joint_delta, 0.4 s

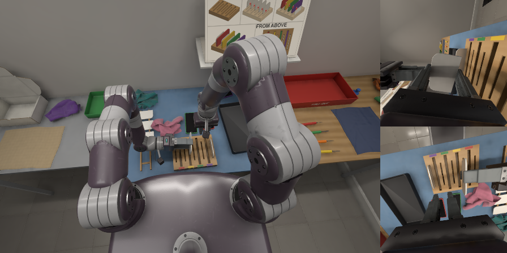R joints -19 20 28 112 -1 20 16, 368 -85 1001, 1 0 -100, -7 100 0, 21. L joints 3 77 14 104 -92 -82 67, 333 -16 936, -1 -99 -13, 13 12 -98, 59. Torso joints 814. Base. Head -3 60. Camera 9 -3 1672, 49 -3 -87, -5 -100 0

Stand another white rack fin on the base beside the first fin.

R500500500500501500499500 L415536511486606394539489 E500499
